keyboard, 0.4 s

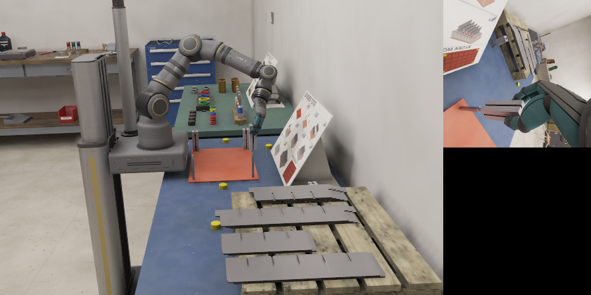R 95 475 1587, -43 90 -1, 3 0 -100, 21, tips 12 22 104, 20 55 105, 5 56 105. Base. Camera 1444, -1 32 95, 100 3 0

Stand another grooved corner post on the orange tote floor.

> f11 w2 x15
